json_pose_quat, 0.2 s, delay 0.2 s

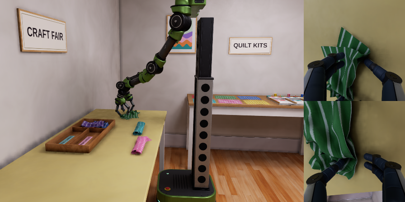R 529 -205 831, 6 0 -100, 100 0 6, 46, tips 0 -32 145, 12 31 146, -12 31 147. L 529 -45 832, -27 0 -96, 96 0 -27, 46, tips 0 32 145, 12 -31 147, -12 -31 147. Base. Camera 159 2000 1326, 7 -98 -18, -100 -7 1
{"right": {"position": [0.529, -0.205, 0.831], "rotation": [0.019, 0.706, 0.708, 0.021], "gripper": 0.046, "thumb": [0.000, -0.032, 0.145], "index": [0.012, 0.031, 0.146], "middle": [-0.012, 0.031, 0.147]}, "left": {"position": [0.529, -0.045, 0.832], "rotation": [0.097, -0.700, -0.701, 0.097], "gripper": 0.046, "thumb": [0.000, 0.032, 0.145], "index": [0.012, -0.031, 0.147], "middle": [-0.012, -0.031, 0.147]}, "base": [0.000, 0.000, 0.000]}

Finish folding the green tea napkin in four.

{"right": {"position": [0.538, -0.208, 0.838], "rotation": [0.041, 0.705, 0.707, 0.041]}, "left": {"position": [0.538, -0.045, 0.839], "rotation": [0.086, -0.702, -0.702, 0.086]}}
